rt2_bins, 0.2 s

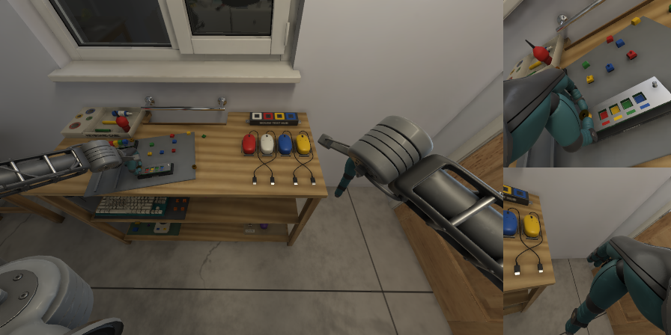R 578 39 236, 0 0 -100, 100 0 0, 96, tips 15 -12 123, 21 106 124, 4 106 125, -13 107 122. L 265 675 29, 0 -1 -100, -53 -85 1, 5, tips 17 -32 107, 18 -60 108, 6 -45 62, -10 -43 56. Camera 216 49 626, 46 40 -80, 66 -76 0

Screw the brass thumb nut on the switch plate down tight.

0 128 128 128 128 128 128 0 128 128 128 128 128 128 128 128 128 128 128 128 128 128 128 129 127 81 255 128 128 128 128 128 128 128 128 128 128 128 128
